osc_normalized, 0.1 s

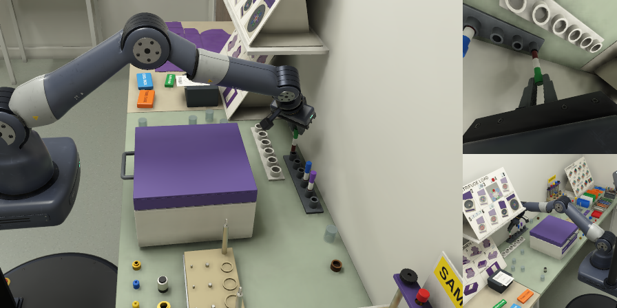R 785 91 121, 38 36 -85, -69 73 0, 15. Base. Camera 400 -862 792, 16 78 -61, 99 -16 6

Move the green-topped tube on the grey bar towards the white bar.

[0.016, 0.010, -0.014, 0.000, 0.000, 0.000, 0.82, 0.000, 0.000, 0.000]
